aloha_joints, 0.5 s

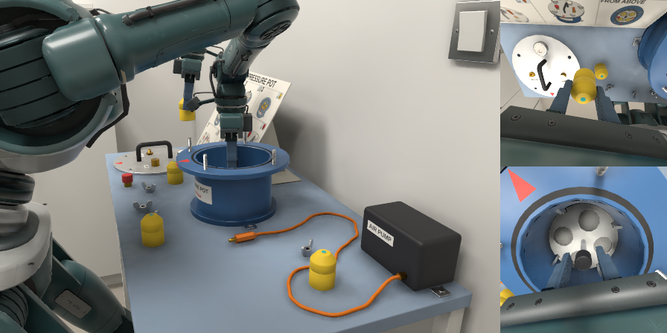R joints 108 -6 -115 87 -69 66 -77, 386 96 105, 0 0 -100, 30 95 0, 42. L joints 121 76 -113 117 -76 101 -150, 344 354 199, -15 4 -99, -19 -98 -1, 39. Torso joints 370. Base. Camera 112 -754 402, 33 89 -32, 94 -35 0
[2.107, 1.327, -1.969, 2.050, -1.331, 1.762, -2.624, 0.35, 1.880, -0.108, -1.999, 1.526, -1.210, 1.149, -1.345, 0.38, 0.370, 0.000, 0.000, 0.000]

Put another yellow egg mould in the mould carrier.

[2.093, 1.009, -1.943, 2.117, -1.222, 1.636, -2.561, 0.31, 2.010, 0.056, -1.917, 1.639, -1.135, 1.251, -1.399, 0.53, 0.368, 0.000, 0.000, 0.000]
